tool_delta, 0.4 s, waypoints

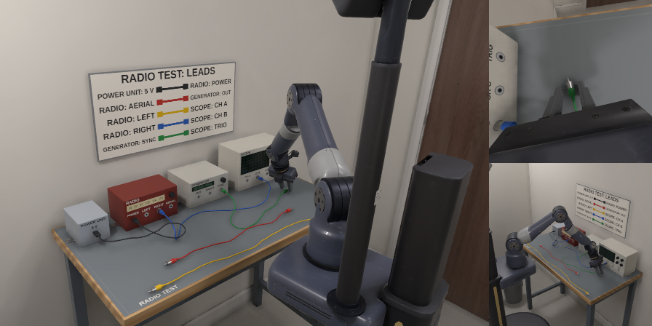R 207 720 1529, 27 88 39, 82 0 -57, 31. Base. Camera 744, 1 37 93, 100 -4 0

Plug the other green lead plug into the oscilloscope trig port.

R496500507500501500500 B500500500
